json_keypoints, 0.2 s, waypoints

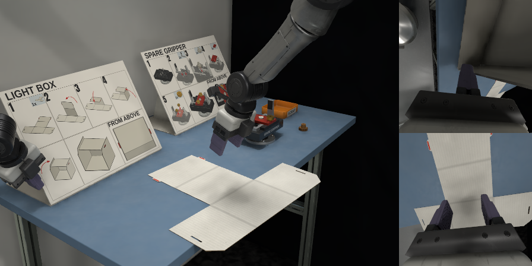R 335 -317 130, 17 29 -94, 86 -50 0, 60. L 154 119 64, 46 -10 -88, 81 -36 46, 0. Base. Camera -692 -475 584, 90 20 -38, 21 -98 0
{"right": {"points": [314.6, -352.4, 242.5, 300.4, -297.0, 129.6, 369.6, -337.5, 129.5]}, "left": {"points": [99.5, 131.2, 170.2, 162.5, 115.3, 68.8, 146.3, 122.5, 59.6]}, "base": [0.0, 0.0, 0.000]}

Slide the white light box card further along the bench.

{"right": {"points": [314.8, -350.5, 243.1, 300.1, -296.6, 129.6, 369.3, -337.2, 129.6]}, "left": {"points": [121.9, 126.9, 170.1, 184.9, 111.0, 68.7, 168.4, 118.3, 59.4]}}
